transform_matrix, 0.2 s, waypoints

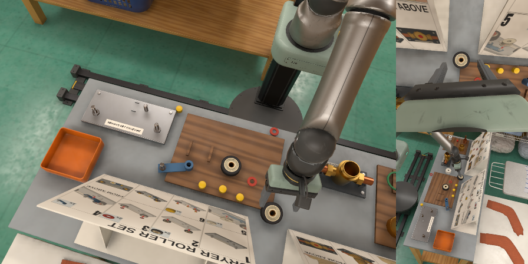R 661 0 95, 33 1 -94, 18 -98 5, 74. Camera 887 -168 843, -42 -10 -90, -30 95 3
matrix: 0.925 0.183 0.333 0.661 0.190 -0.982 0.013 0.000 0.329 0.051 -0.943 0.095; gripper: 0.074

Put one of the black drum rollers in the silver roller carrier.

matrix: 0.925 0.184 0.333 0.662 0.191 -0.981 0.011 0.000 0.329 0.053 -0.943 0.069
